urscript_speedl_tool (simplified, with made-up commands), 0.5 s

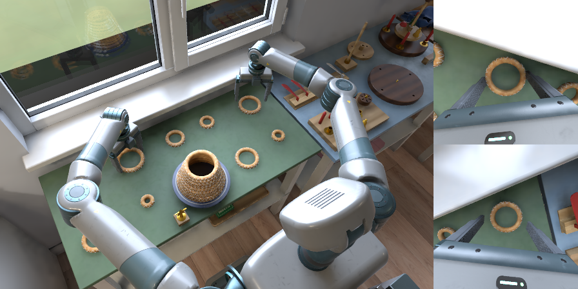R 197 1075 967, 0 100 0, 100 0 3, 122. L -304 1111 658, 0 100 -1, 54 0 84, 115. Base. Camera 1131, 3 83 55, 100 -4 0

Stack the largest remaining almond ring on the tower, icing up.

right: speedl(in_tool([0.000, -0.001, -0.001, 0.00, 0.00, 0.00]), a=5)
right: rq_move(12)
left: speedl(in_tool([-0.127, 0.030, -0.163, 0.00, 0.00, 0.00]), a=5)
left: rq_move(33)
set_base([0.000, 0.000, 0.000])
